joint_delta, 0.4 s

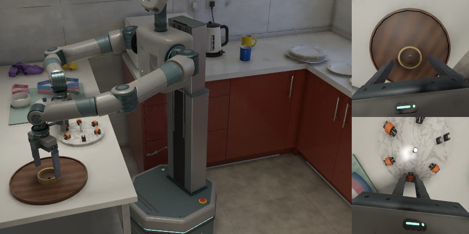R joints 77 31 -83 106 -101 94 -57, 573 -116 39, 0 0 -100, 75 66 0, 29. L joints 88 19 -94 49 -88 85 -135, 797 210 62, 0 0 -100, -26 97 0, 120. Torso joints 675. Base. Camera 1265 1701 1104, -53 -70 -48, -79 61 0

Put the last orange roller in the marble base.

R502499500502499503503510 B500500500
